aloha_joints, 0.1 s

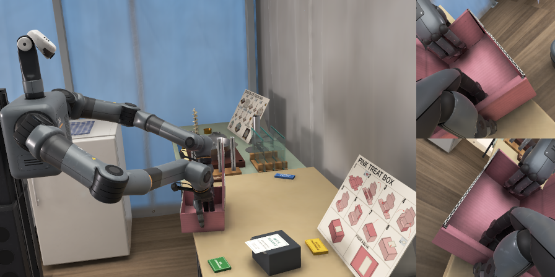R joints 49 44 -63 90 75 -57 -29, 580 -101 815, -1 -20 -98, 24 95 -19, 23, tips 16 27 123, 25 65 125, 6 68 124, -14 68 120. L joints 62 40 -72 72 97 -59 -60, 616 116 814, 6 21 -98, 8 97 21, 13, tips 17 -33 124, 25 -63 125, 6 -61 125, -14 -62 121. Torso joints 682. Base. Camera 431 -1598 1562, 12 95 -28, 99 -14 -6
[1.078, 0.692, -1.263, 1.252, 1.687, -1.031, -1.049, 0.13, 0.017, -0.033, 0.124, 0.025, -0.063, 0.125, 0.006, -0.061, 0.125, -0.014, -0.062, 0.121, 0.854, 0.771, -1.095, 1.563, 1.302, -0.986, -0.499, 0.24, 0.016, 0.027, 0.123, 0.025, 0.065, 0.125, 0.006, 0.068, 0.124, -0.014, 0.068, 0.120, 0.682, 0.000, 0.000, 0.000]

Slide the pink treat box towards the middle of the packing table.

[1.077, 0.695, -1.262, 1.252, 1.688, -1.033, -1.052, 0.04, 0.017, -0.038, 0.124, 0.025, -0.058, 0.125, 0.006, -0.056, 0.125, -0.014, -0.057, 0.121, 0.853, 0.777, -1.093, 1.566, 1.304, -0.990, -0.501, 0.08, 0.019, 0.048, 0.116, 0.024, 0.050, 0.120, 0.006, 0.061, 0.122, -0.014, 0.066, 0.120, 0.682, 0.000, 0.000, -0.001]
